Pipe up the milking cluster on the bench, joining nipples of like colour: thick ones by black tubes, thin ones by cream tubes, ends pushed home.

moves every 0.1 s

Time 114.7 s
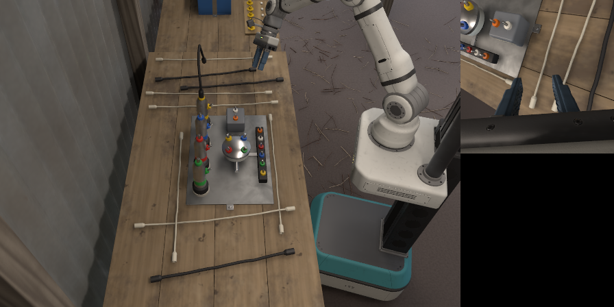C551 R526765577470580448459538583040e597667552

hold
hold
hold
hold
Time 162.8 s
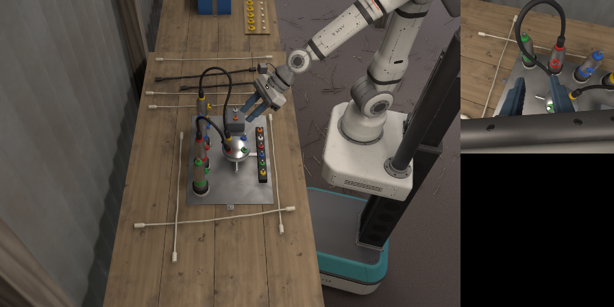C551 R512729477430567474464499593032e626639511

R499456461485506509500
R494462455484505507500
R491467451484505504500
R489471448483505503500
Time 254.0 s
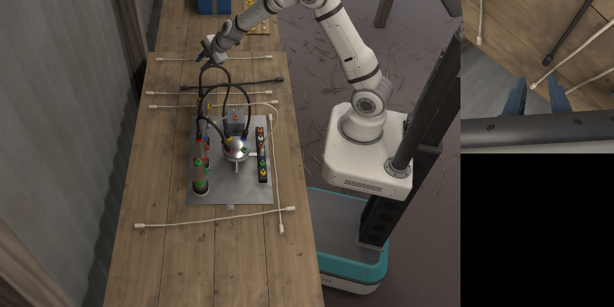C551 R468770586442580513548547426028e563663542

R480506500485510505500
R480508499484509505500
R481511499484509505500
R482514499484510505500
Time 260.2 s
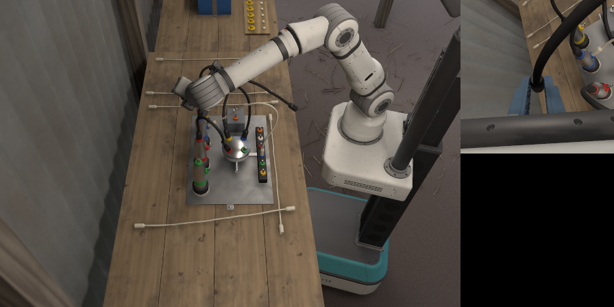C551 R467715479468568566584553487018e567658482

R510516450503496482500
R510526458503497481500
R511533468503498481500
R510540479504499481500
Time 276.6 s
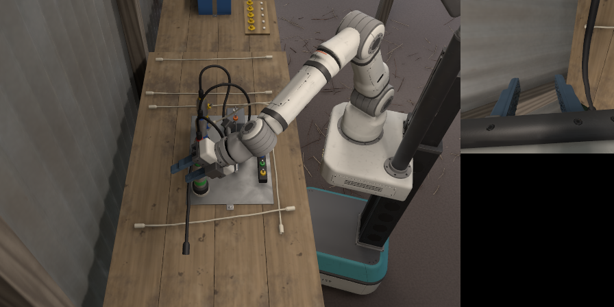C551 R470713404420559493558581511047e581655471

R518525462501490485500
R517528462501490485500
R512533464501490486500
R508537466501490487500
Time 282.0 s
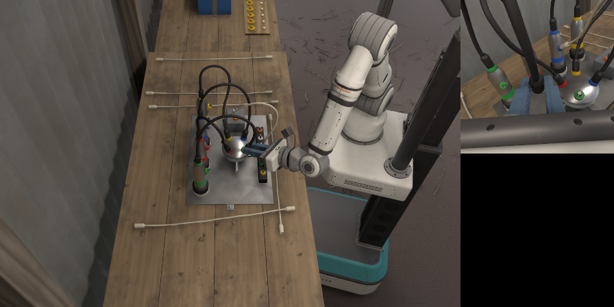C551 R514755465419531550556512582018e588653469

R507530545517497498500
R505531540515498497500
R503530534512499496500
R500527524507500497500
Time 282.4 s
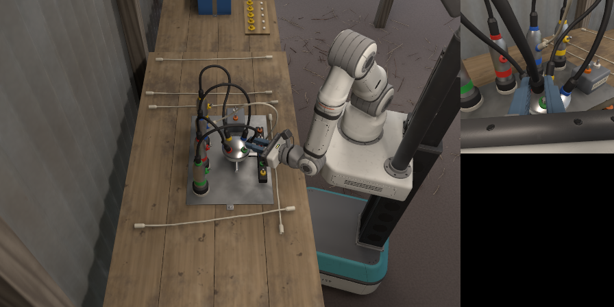C551 R516768481419524554553492584018e577662463

R497523514
R497514506
hold
hold
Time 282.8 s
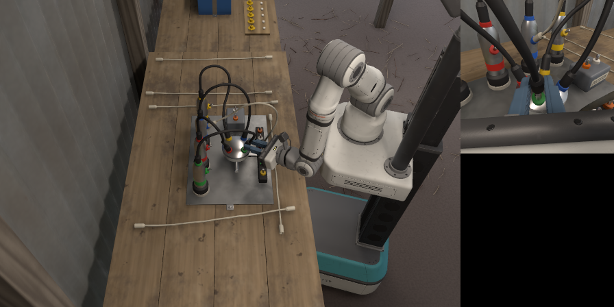C551 R515773484419524554553491584018e570667460

hold
R501502499
R502504498
R501504499
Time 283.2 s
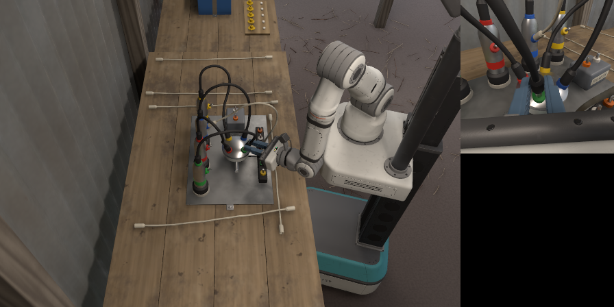C551 R516774483419524554553491584018e570668459

R499505501500501500500
R498507503
R497509503
R497510503
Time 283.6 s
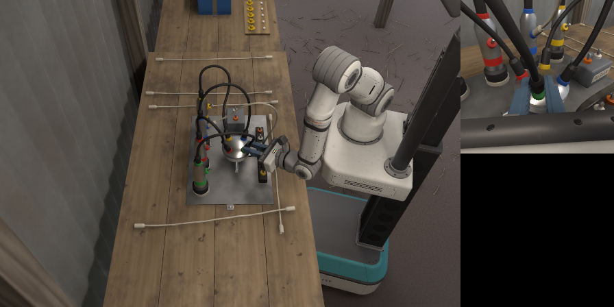C551 R515777484420524555554491584018e568670458

R496511503
R496512504
R495516504
R495517505
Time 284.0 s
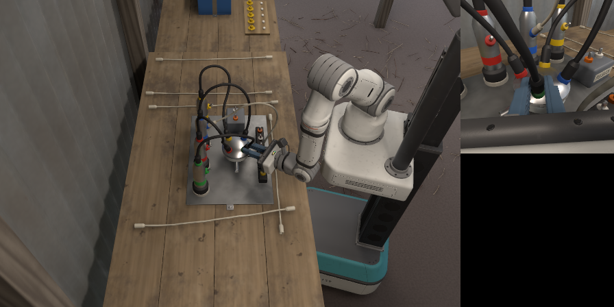C551 R514779485419520555554491584018e564675456

R494520505
R494519505
R495515504
R497508502
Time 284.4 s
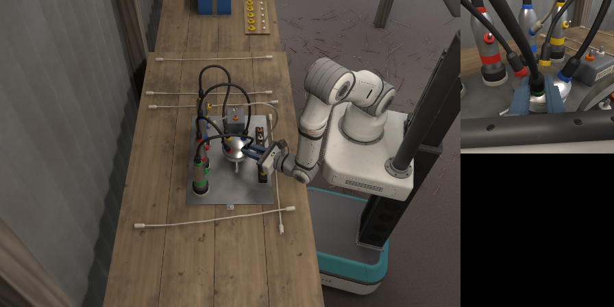C551 R514781485419520555554492584018e562677455

R499502500
R500498499
R501495498
hold
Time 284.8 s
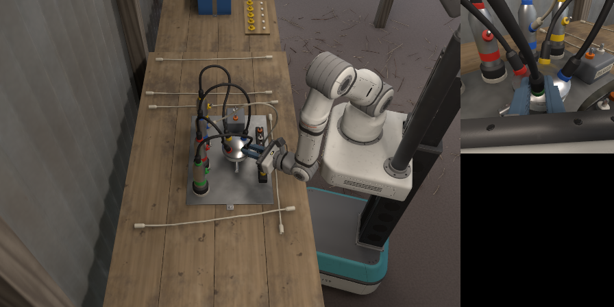C551 R513781485420525555554491584018e565674457

hold
R501495498501499501510
hold
hold
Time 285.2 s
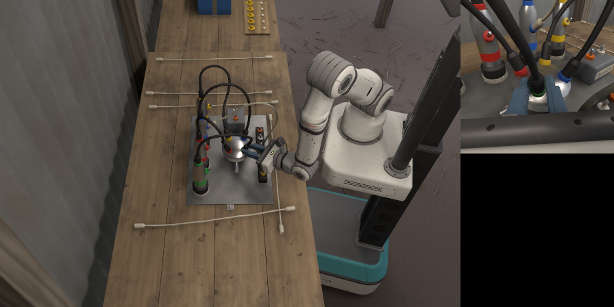C551 R514780485420524554554490584026e565673457

R502497499500500501500
R500500500
hold
hold
hold
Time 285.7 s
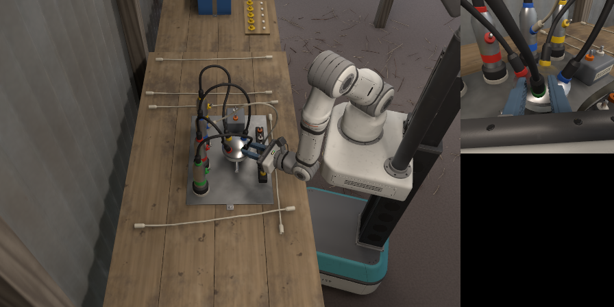C551 R514780485419524554554491584028e565673457

R499500500
R498500501 B498500500
R496500501 B496500500
R495499502 B494500500
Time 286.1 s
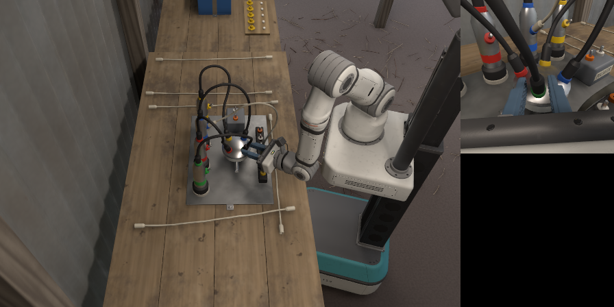C551 R514780485420524554554491584028e565673457

R492500502 B492500500
R490500502 B490500500
R489500503 B488500500
R488500504 B487500500
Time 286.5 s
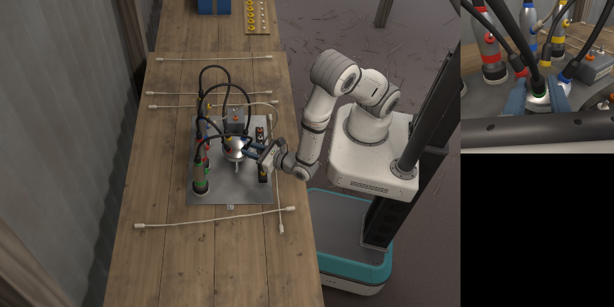C551 R514780485420524554554491584028e567673458

R487500504 B486500500
R486500504 B485500500
R485500504 B484500500
R485500504 B484500500
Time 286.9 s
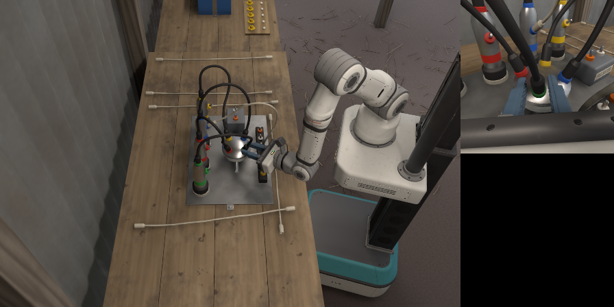C551 R513780485419524554554491584028e570674460

R485500504 B484500500
R485500504 B484500500
R485500504 B484500500
R486500504 B485500500
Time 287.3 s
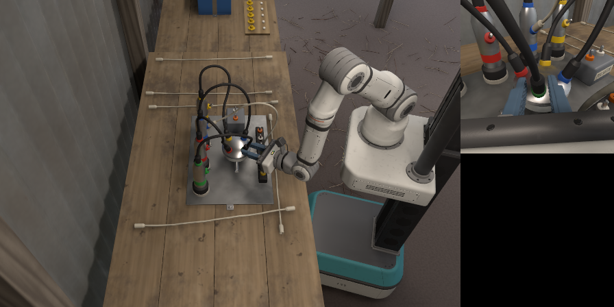C551 R513780485419524554554491584028e573674461

R487500504 B486500500
R488500504 B488500500
R490500503 B489500500
R491500502 B490500500
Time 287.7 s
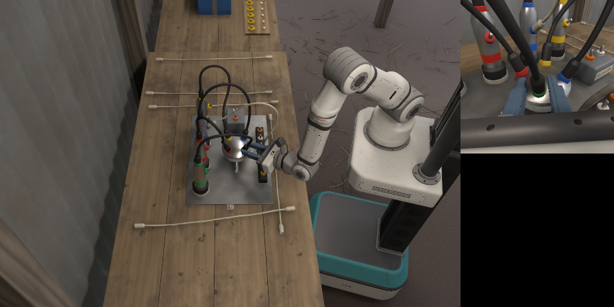C551 R513780485419524554554491584028e576675463

R493500502 B492500500
R495500502 B495500500
R497500501 B497500500
hold
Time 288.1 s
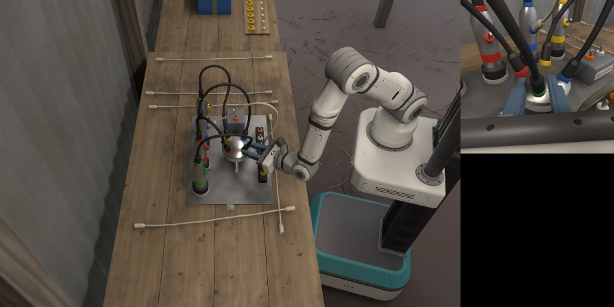C551 R514780485419524554554491584028e578675463

hold
hold
R509499494
R518497487499499499504
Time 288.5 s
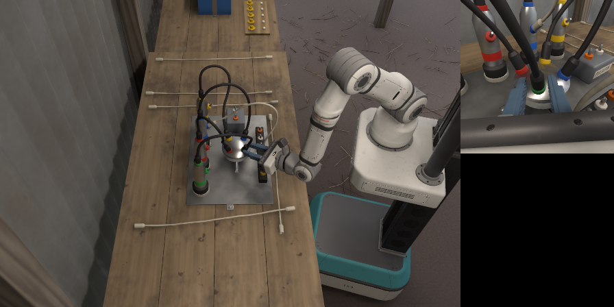C551 R516780483419524554553491584028e579675462

R520496484495496496500
R516496485490494493500
R514496486486493491500
R513496485485492490500
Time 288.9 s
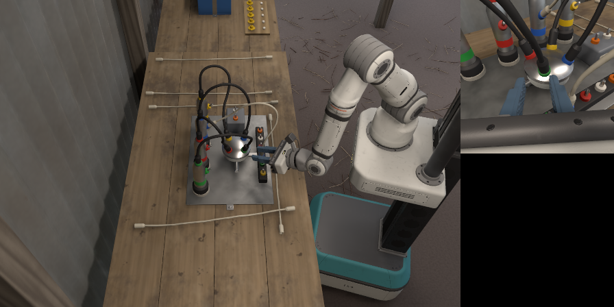C551 R522778477418537544546498589032e588666463

R511496485485492489500
R510497486484493489500
R510497486484494489500
R510497486485494489500
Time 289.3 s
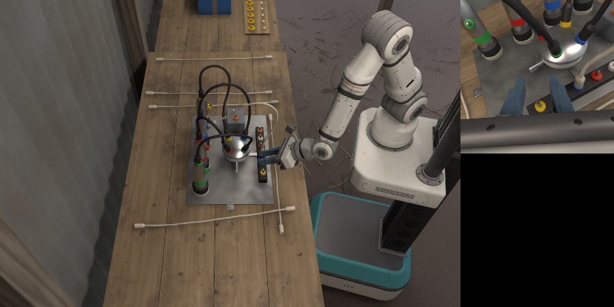C551 R528776470423560522537514592032e598655473

R510497486485494488500
R510498487485494487500
R511497487486494487500
R511497487487494486500
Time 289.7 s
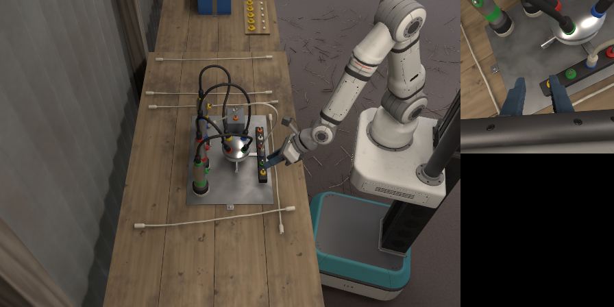C551 R532775464434575501532527591032e607649482

R511498486488494485500
R511498487489493484500
R511498486490493484500
R511498487491493483500
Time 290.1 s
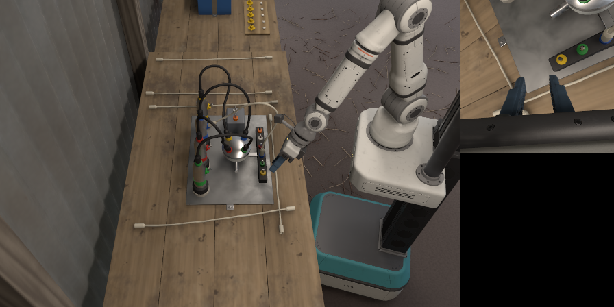C551 R537774459454587483530533589032e611646488

R511498487491492483500
R511499487492492483500
R510499486493492483500
R510500487494491483500
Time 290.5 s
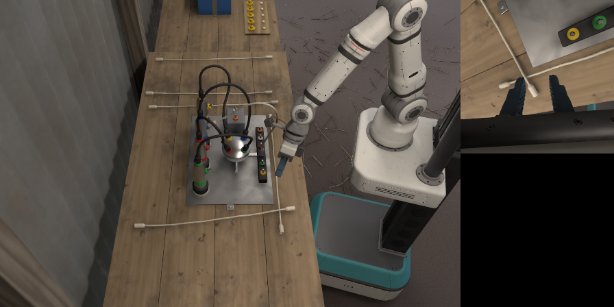C551 R541773453479593469528536589032e609646490

R510500487495491483500
R510501488496491483500
R509501487498490483500
R508502487499490483500
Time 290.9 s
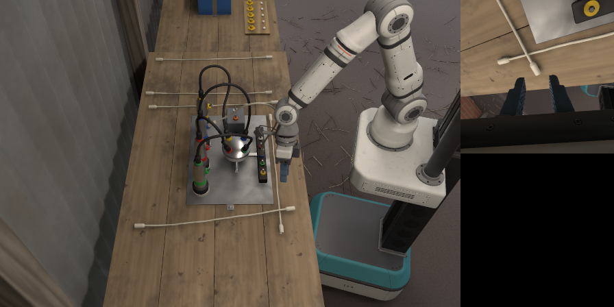C551 R545774448507593464524533591032e601650489

R508503488500489483500
R507504488501489483500
R507504488503489484500
R506505488504488484500
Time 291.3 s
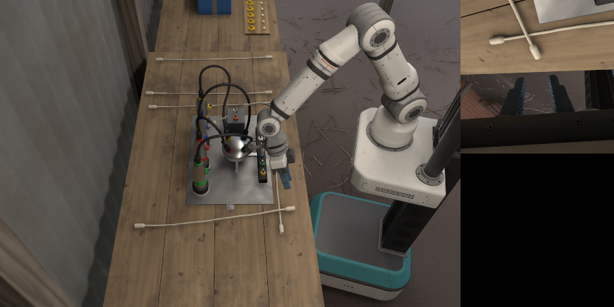C551 R548775443535589470516526595032e591657483

R507505489504488485500
R506507489505488485500
R506508489506488486500
R505509490507488486500
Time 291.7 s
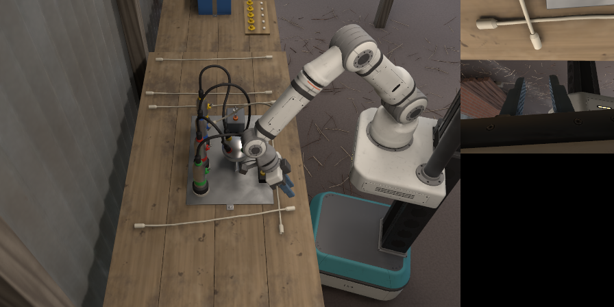C551 R551778438558580486503515599032e581667475

R504511492508488486500
R504513493508489486500
R503515495508490487500
R502516498508492488500
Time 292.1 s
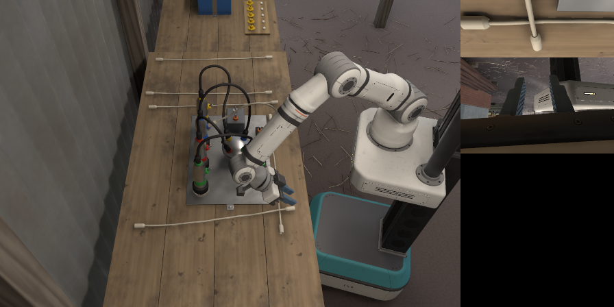C551 R552784436573568506489504599032e572681465

R501518500506494491500
R501517499504496495500
R501511500
hold
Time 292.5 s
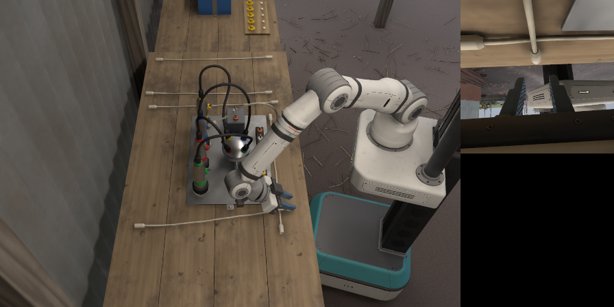C551 R552790435577562513484500599032e567690461

hold
hold
R500508500500500498500
R500517500500500497500
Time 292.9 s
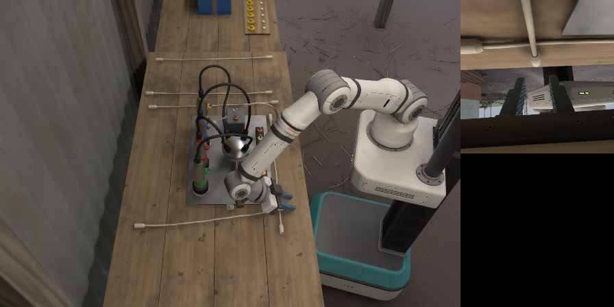C551 R552792436578561513484500599032e567692460

R500518500
R500514501
R501511501
R500511500
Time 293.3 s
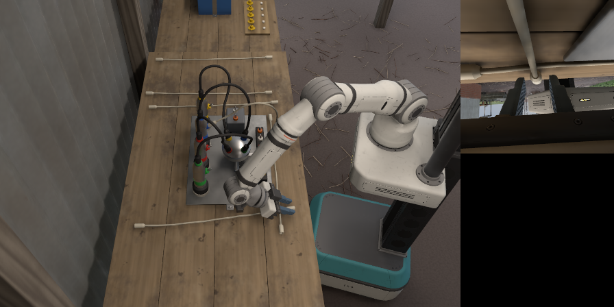C551 R552798436579560513484500599032e564697459

R500507499
R500502500
hold
R500500500500500500468
hold
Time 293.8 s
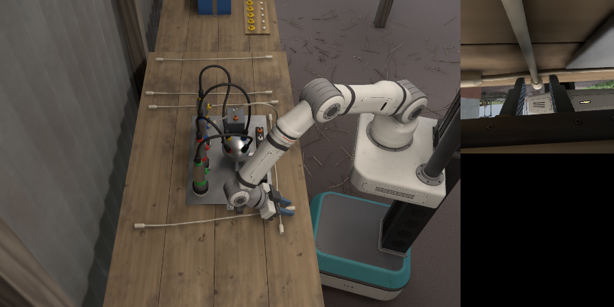C551 R552799436579560513484500599032e564698459

hold
hold
hold
hold
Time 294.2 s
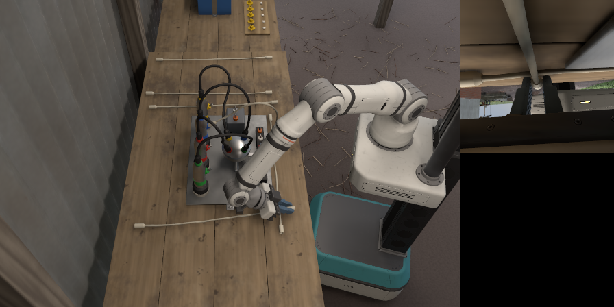C551 R552799436579560513484500599014e564698459

hold
hold
R502487500
R504474499500500501500
R512464495499499505500
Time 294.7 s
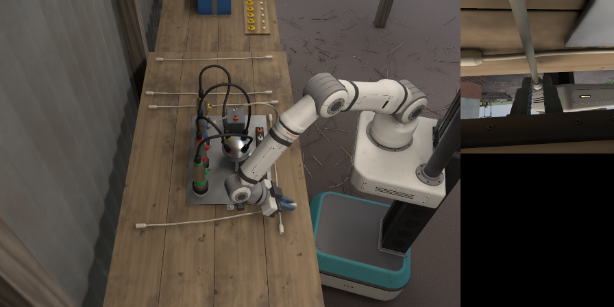C551 R554792435578562512484500599014e566694460

R521459492498498507500
R526456490498497509500
R527455489498495511500
R527455489498493512500
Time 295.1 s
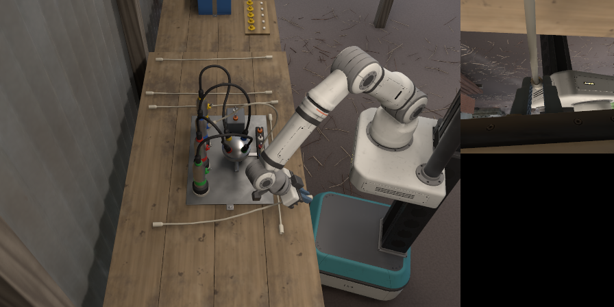C551 R563776432569571514479501598014e581673461

R527456489498491513500
R527457490498489514500
R526458490499488515500
R524459493498488514500
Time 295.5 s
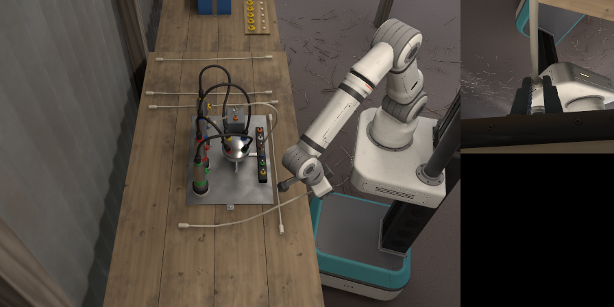C551 R576756427547586522463496593014e603656465

R522459497498487514500
R519460504497487514500
R517461512496487514500
R512464525495487514500
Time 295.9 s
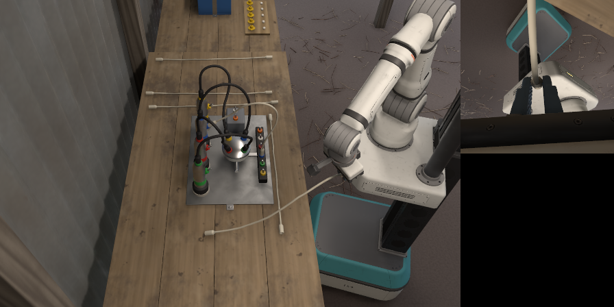C551 R584739430523594524447492584014e622645477

R504470536494488514500
R495481545492491514500
R487492549491494514500
R480503549489497513500
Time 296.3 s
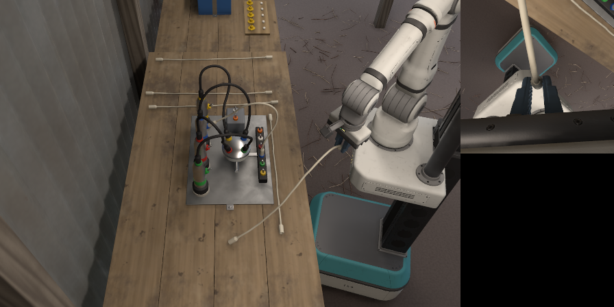C551 R581733449501599513439490579014e640639499

R476510547488499513500
R472517544487502513500
R471521542487505513500
R470523540487507513500
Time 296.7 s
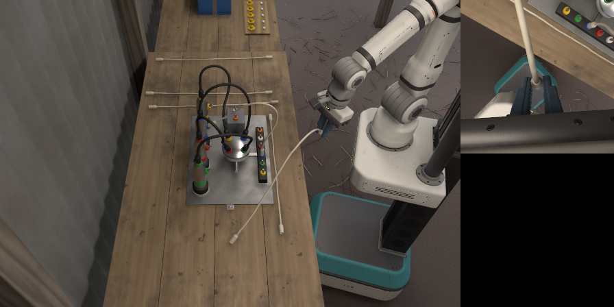C551 R570740468483598494444495583014e653640507

R469524539488508513500
R469524539489508512500
R469524538490507512500
R470520535493506511500
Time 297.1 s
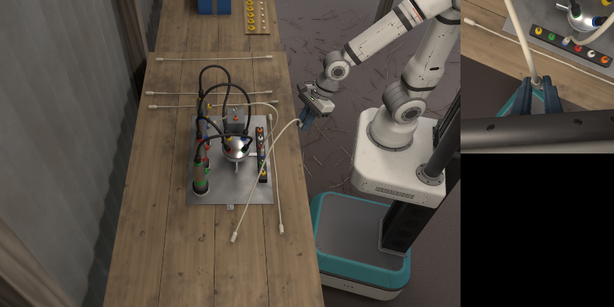C551 R557750483465592481452500588014e652639504

R472516532495505509500
R474514527496503507500
R477515524496502506500
R480515521497502505500
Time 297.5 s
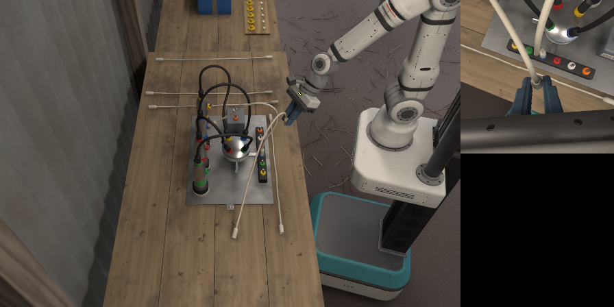C551 R546756494455586476456501590014e639639503

R483516519498501505500
R485518516498500505500
R485520514498500505500
R481524509499500504500
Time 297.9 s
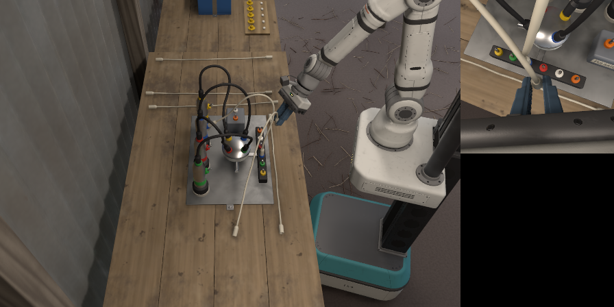C551 R539764501448582474456501590014e626641506

R477528503499500504500
R475531495
R476532490
R485529491
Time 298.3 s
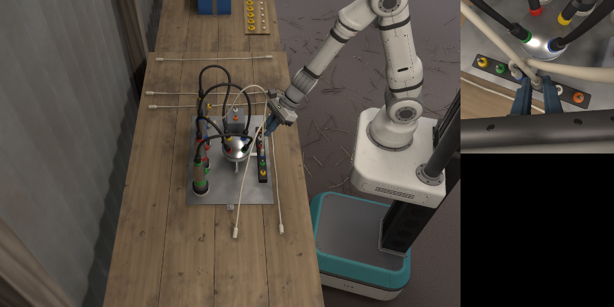C551 R529777499446580474456500590014e605647508

R494524496
R499513500500500500500
hold
R500500500
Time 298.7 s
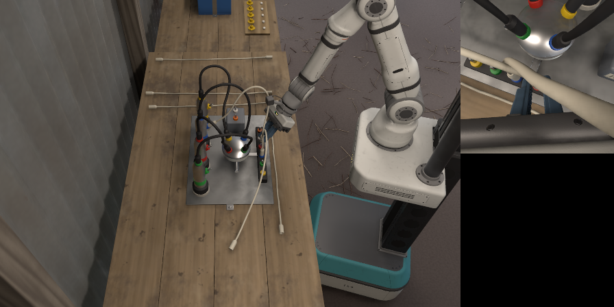C551 R528782499446580474457500590014e598651509

hold
R500500500
hold
hold
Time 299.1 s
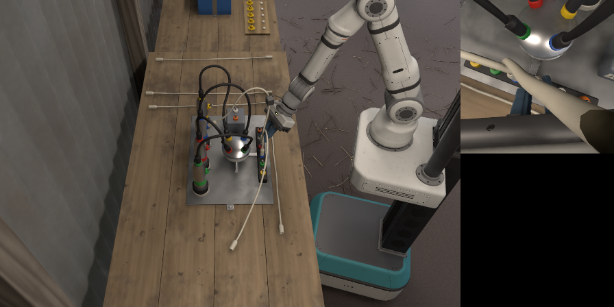C551 R528782499446580474457500590014e597651509

hold
R499502499500500501500
R499504498
R499507498499500501500
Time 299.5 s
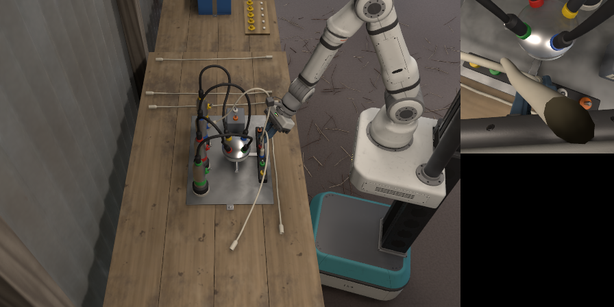C551 R528783498445580474456499590014e596651509

R500509499
R500511500
R500512500
R500513499
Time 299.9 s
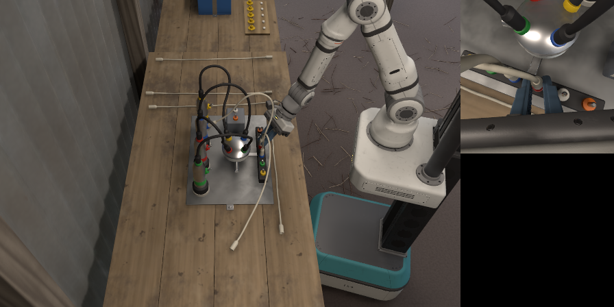C551 R528787498444579474457499590014e592654509

R501515499
R501516499
R501518499
R501515499
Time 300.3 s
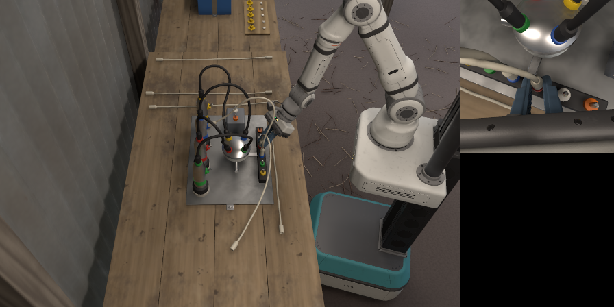C551 R527789498442577473457499590014e589656510

R501514499
R501510499
R501505499
R501501499
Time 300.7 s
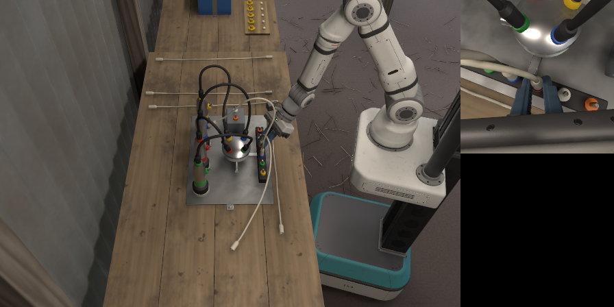C551 R527789498443578473457500590014e590655510

R501498499
hold
hold
R501498499500499500510
